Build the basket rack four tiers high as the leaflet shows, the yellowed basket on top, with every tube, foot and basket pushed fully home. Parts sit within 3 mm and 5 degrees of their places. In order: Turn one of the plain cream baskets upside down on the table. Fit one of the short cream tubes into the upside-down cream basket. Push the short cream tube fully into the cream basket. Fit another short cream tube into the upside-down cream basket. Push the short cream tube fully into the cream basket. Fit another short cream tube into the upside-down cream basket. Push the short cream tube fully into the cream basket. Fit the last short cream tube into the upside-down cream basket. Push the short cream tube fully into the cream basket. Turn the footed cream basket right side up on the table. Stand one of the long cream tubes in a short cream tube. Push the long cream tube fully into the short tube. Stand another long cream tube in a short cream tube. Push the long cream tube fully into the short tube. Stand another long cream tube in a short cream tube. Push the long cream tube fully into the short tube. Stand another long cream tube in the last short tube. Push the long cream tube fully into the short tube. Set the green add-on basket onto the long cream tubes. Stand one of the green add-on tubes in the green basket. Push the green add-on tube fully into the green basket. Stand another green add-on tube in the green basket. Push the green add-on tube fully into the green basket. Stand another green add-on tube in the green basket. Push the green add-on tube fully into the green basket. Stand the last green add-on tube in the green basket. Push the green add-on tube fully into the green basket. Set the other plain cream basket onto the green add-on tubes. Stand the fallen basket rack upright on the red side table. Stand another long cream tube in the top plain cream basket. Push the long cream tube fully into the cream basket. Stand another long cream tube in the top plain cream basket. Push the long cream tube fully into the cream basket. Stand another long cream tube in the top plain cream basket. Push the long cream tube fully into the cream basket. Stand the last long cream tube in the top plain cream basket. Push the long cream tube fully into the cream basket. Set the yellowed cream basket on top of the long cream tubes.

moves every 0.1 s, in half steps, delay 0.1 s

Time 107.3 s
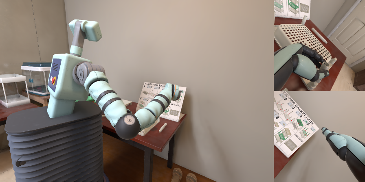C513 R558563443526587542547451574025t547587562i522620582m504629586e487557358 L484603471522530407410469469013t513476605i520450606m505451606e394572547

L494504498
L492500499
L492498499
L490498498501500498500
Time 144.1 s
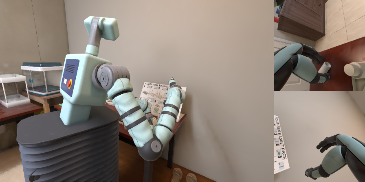C513 R558540457551535578469423555055t513506604i520573605m505573605e508577356 L523618435527596504490499599034t513484604i520437606m505437606e457562503

R438498572486470481500e542490541 L492470508500498500500
R435500568488470482500 L486454518498494499500
R433502563488470482500 L478442532497492497500
R433502557489470480500 L470440546495488496500
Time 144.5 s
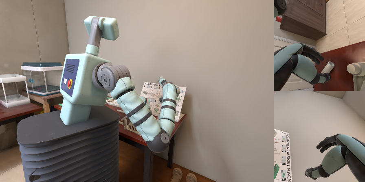C513 R544541473539537585447433553055t513506604i520573605m505573605e516575364 L521611438528596504487499599034t513484604i520437606m505437606e456561507

R433504552489470480500 L462448560493484495500
R433506546489470478500 L454458570493480497500
R433506542491470479500 L452462573493480497500
R433508535491470479500 L450468574493480495500
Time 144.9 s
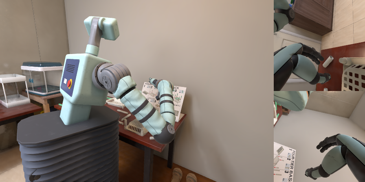C513 R530543484526538589427448544055t513506604i520573605m505573605e524571372 L513601451531595503474505596034t513484604i520437606m505437606e447560523

R435512532492470477500e519492543 L448472578493478495500
R437514526492472477500e517492544 L449478581492478494500
R439514522491472479500e516488539 L449482581492478494500
R442516519492472477500e517486537 L447486580493478495500
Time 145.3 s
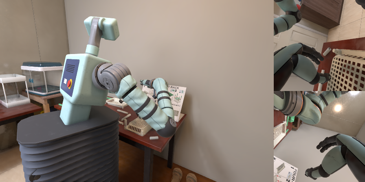C513 R515547491513540591412463529055t513506604i520573605m505573605e528569381 L502595469535594503459512590034t513484604i520437606m505437606e429560537

R445518514494472478500e515488537 L447490580493478495500
R447520508494472478500e514488534 L449496581493478495500
R448522505492470477500e512486533 L449500583492476494500
R452524502494470478500e510486532 L449504583492476494500
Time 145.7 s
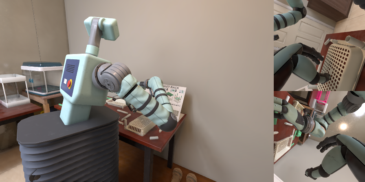C513 R503552494501544590402481510055t513506604i520573605m505573605e531567388 L491594486538593504445519581034t513484604i520437606m505437606e406557546

R455526499494472478500e510488528 L447508580493478495500
R458526496494472478500 L451514577493478495500
R462528493494472478500 L452516573494480493500
R465530490494472478500 L460516561496482494500
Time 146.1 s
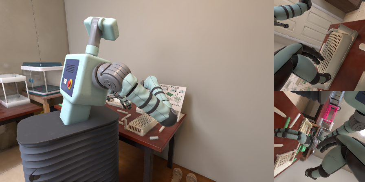C513 R493558494489548587401498489055t513506604i520573605m505573605e533564394 L480596504541591505433526569034t513484604i520437606m505437606e384550548

R469532485494472478500 L474512541497488497500
R479524487496478483500 L486506523498494499500
R492510492497488492500
L498498499
